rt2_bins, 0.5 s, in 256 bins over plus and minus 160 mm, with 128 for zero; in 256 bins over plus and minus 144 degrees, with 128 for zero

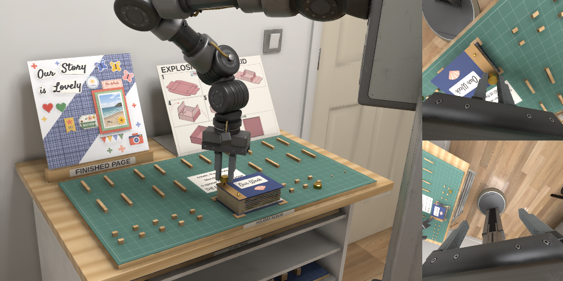R 305 -86 1318, 0 0 -100, 0 -100 0, 110. L 210 464 927, 0 0 -100, -1 100 0, 21. Base. Camera -842 189 1448, 89 27 -37, 30 -95 3

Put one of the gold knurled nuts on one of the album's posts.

0 128 128 128 128 128 128 0 128 128 121 128 128 128 226 128 128 128
